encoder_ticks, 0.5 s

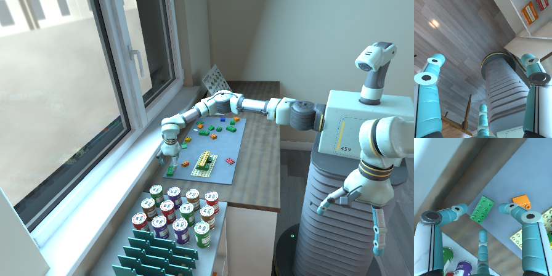R joints 81 99 -96 66 -120 88 9, 212 -808 66, -5 -20 -98, -43 89 -16, 64, tips 0 -40 146, 34 20 147, -34 20 147. L joints 118 6 -99 72 -100 115 -63, 510 -15 320, 0 0 -100, 0 -100 0, 142, tips 0 82 147, 71 -41 147, -71 -41 147. Torso joints 312. Base. Camera 1050 -119 841, -75 -42 -51, -45 89 -7
2972,3177,959,2804,680,3044,2147,64,0,-40,146,34,20,147,-34,20,147,3393,2119,927,2870,911,3355,1329,142,0,82,147,71,-41,147,-71,-41,147,312,0,0,2048

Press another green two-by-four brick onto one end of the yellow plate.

2971,3178,945,2810,690,3026,2162,64,0,-40,146,35,20,147,-35,20,147,3393,2118,926,2868,911,3355,1327,142,0,82,147,71,-41,147,-71,-41,147,312,0,0,2048
